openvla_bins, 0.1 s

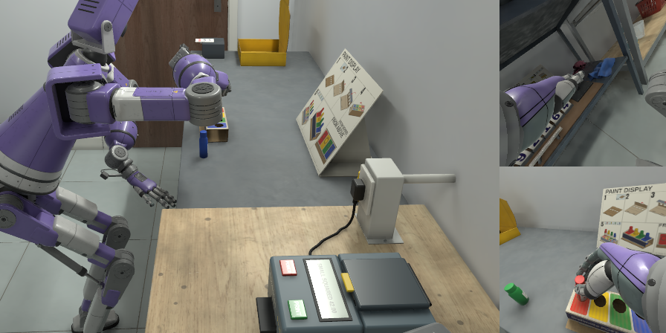R -115 -256 1735, -8 41 91, 99 -5 11, 14, tips 15 32 124, 24 62 125, 6 61 125, -10 43 56. L -364 154 1829, 16 91 37, -88 -4 47, 29, tips 56 -104 74, 27 -143 97, 4 -153 102, -18 -145 98. Base. Camera 1566, 3 -88 -47

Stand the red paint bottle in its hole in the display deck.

128 134 131 128 128 128 1 128 128 128 128 128 128 128 128 128 128 128 128 128 128 128 128 128 128 78 128 128 128 128 128 128 128 128 128 128 128 128 128 128 128
